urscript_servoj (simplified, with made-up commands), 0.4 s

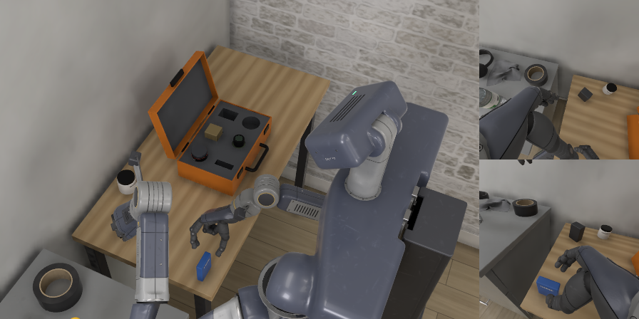R joints -2 -11 -16 117 13 -62 25, 386 -14 925, -1 52 -85, 100 2 0, 51, tips 15 14 125, 24 80 126, 6 80 126, -10 40 66, -21 39 59. L joints 37 77 -64 104 65 -96 106, 498 82 1139, -3 -59 -81, -76 -52 40, 96, tips 15 12 123, 21 -106 124, 4 -106 125, -13 -107 122, -28 -104 102. Torso joints 659. Base. Camera -43 728 2324, 27 -58 -77, -90 -43 1
right: servoj([-0.0298, -0.1935, -0.2848, 2.0500, 0.2198, -1.0838, 0.4317])
right: rq_move(119)
right: set_thumb([0.015, 0.014, 0.125])
right: set_index([0.024, 0.080, 0.126])
right: set_middle([0.006, 0.080, 0.126])
right: set_ring([-0.010, 0.040, 0.066])
right: set_little([-0.021, 0.039, 0.059])
left: servoj([0.6394, 1.3515, -1.1219, 1.8166, 1.1275, -1.6825, 1.8515])
left: rq_move(0)
left: set_thumb([0.015, 0.012, 0.123])
left: set_index([0.021, -0.106, 0.124])
left: set_middle([0.004, -0.106, 0.125])
left: set_ring([-0.013, -0.107, 0.122])
left: set_little([-0.028, -0.104, 0.102])
set_torso([0.659])
set_base([0.000, 0.000, 0.0000])

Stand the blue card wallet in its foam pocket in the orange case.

right: servoj([-0.0525, -0.2088, -0.3324, 1.9525, 0.1512, -0.9601, 0.4997])
right: rq_move(162)
right: set_thumb([0.015, 0.021, 0.125])
right: set_index([0.024, 0.070, 0.126])
right: set_middle([0.006, 0.071, 0.125])
right: set_ring([-0.010, 0.040, 0.065])
set_base([0.000, 0.000, 0.0002])
